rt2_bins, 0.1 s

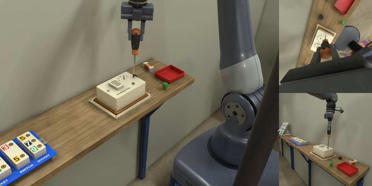R 542 2 251, -1 3 -100, -64 -76 -2, 31. Base. Camera -242 671 720, 61 -55 -57, -64 -76 4

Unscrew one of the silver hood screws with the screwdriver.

0 128 128 132 128 128 128 205 128 128 128
